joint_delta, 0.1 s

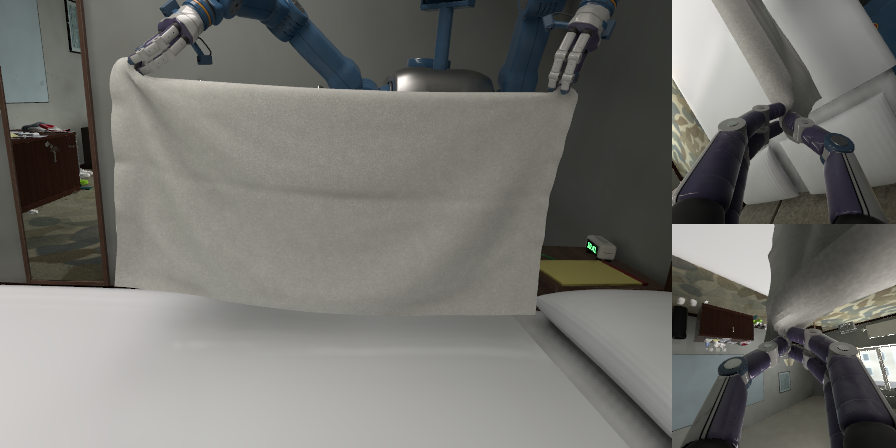R joints 161 46 69 -77 -41 -43, 636 -683 1141, 58 -53 -62, 69 72 3, 0, tips 0 -3 145, 12 11 147, -12 11 147. L joints 153 -6 70 29 -69 -44, 637 88 1139, 22 -38 -90, -72 56 -41, 0, tips 0 9 146, 12 -6 148, -12 -7 148. Torso joints 637. Camera 1496 -355 1101, -96 4 -27, 3 100 5

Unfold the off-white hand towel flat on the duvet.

R535496524482371478500t500523486i500479490m500480490 L555500585521481484500t500473484i500522488m500523487
